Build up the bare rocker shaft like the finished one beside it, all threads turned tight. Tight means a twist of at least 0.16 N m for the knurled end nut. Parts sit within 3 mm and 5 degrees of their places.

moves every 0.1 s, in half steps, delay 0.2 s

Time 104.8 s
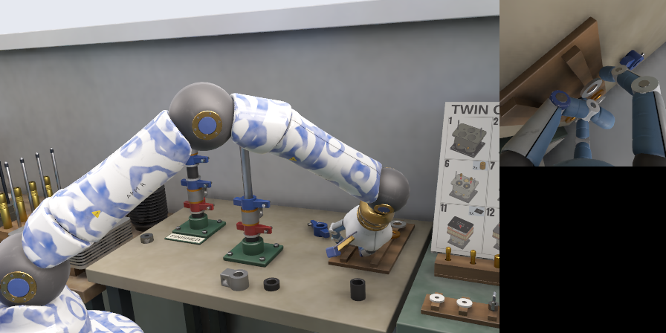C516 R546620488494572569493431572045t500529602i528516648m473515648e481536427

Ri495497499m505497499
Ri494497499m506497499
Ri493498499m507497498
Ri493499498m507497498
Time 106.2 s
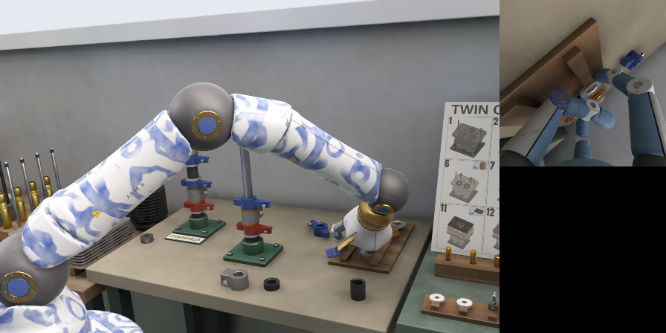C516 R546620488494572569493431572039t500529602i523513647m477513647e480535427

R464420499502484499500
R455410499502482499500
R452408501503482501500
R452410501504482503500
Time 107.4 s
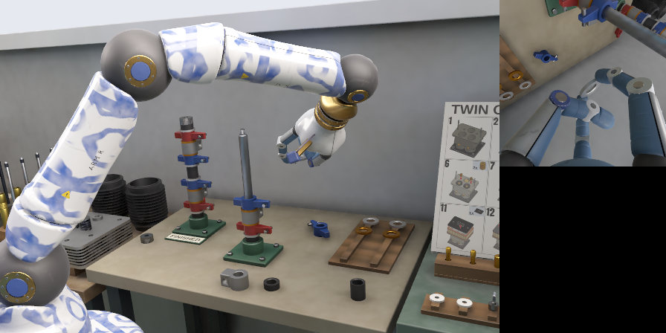C516 R517568488469568566470427562039t500529603i523513647m477513647e459514424

R437438512501478502500
R439460516500480500500
R447484519497482499500
R458502518497486499500
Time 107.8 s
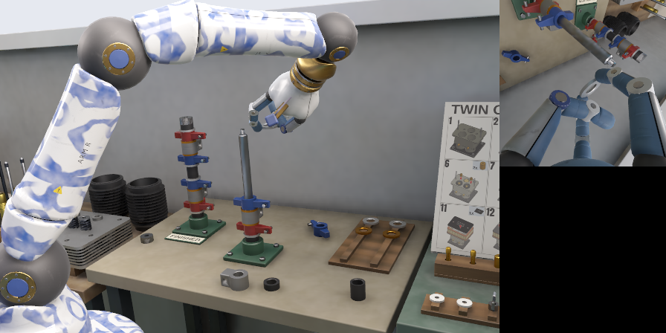C516 R503553490459568561461427556039t500529602i523513647m477513647e452511424

R470510517497490499500
R484510508497494499500
hold
hold
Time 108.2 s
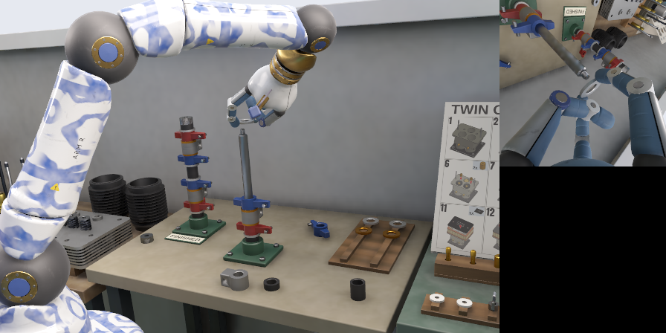C516 R495553493454570556456428554039t500529602i523513647m477513647e450509426

hold
R499508498499500498500
R497518495498500496500
R497520495
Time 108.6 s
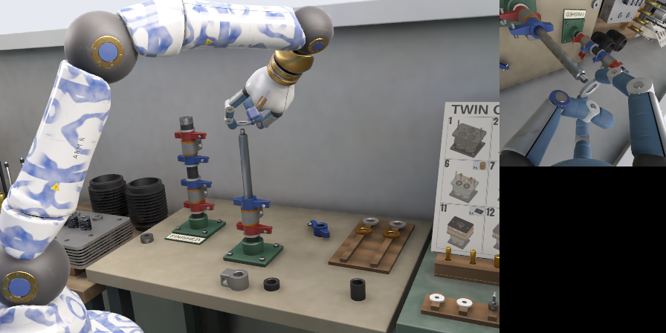C516 R495554493454570555455429554039t500529602i523513647m477513647e450509426

R501518497
R502514499
R500510500
hold
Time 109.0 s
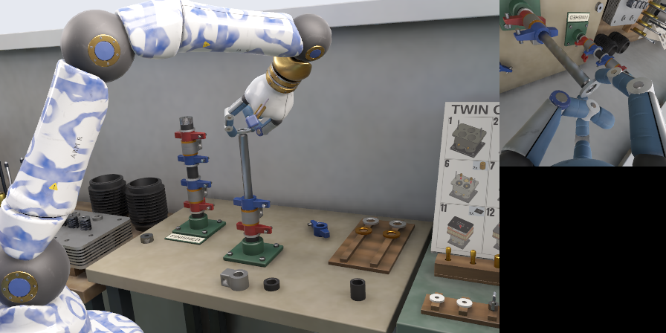C516 R494558493455571554454429554039t500529602i523513647m477513647e449509425

R500502500
hold
hold
R500504500501500497500
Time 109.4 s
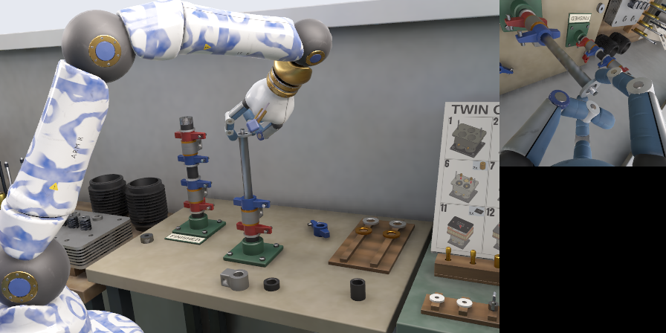C516 R494559493455571554454430554039t500529602i523513647m477513647e449509425

R500510500
R500518500
R500528500
R500546500
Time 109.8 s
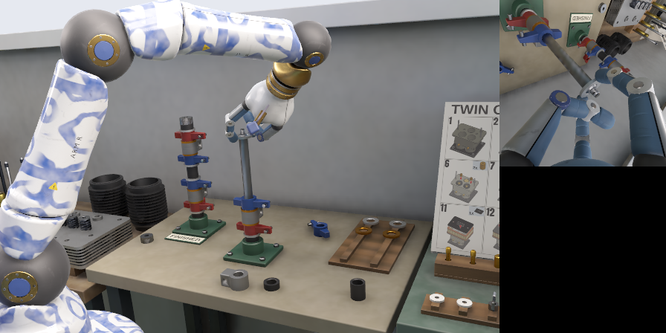C516 R494561493456571555453430554039t500529602i523513647m477513647e449509425

R500558500
R500566500
R499566498
R499566498
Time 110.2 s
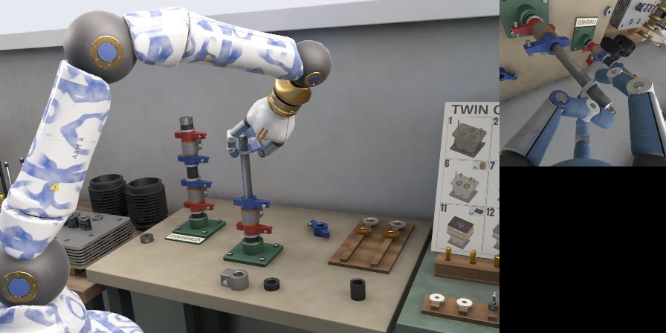C516 R495571493456571555453430554039t500529602i523513647m477513647e451510426

R499564498
R500554500
R500542500
R498530501
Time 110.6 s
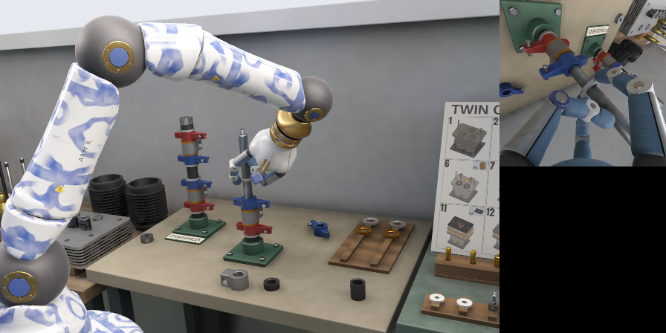C516 R494585493456571555453430554039t500529602i523513647m476513647e455512426

R497522499
R499510498
hold
R500500500
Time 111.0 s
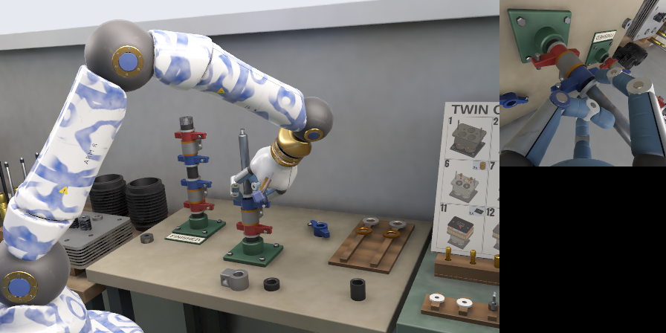C516 R494591493456571555453430554039t500529602i522513647m476513647e456513426

hold
Ri504502500m496502500
Ri503502499m497502499
hold
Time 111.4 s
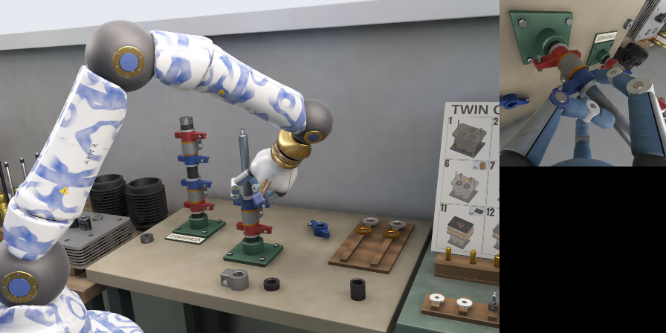C516 R494591493456571555453430554039t500529602i523513647m476513647e456513426

Ri504502500m496502500
Ri505503500m495503500
Ri505503500m496503500
Ri504502500
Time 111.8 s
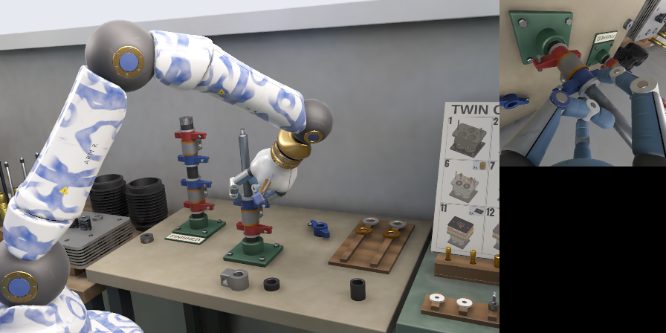C516 R494591493456571555453430554045t500529602i526516646m472515647e456513426

hold
hold
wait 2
R512492483501508502500
R527486465501514502500
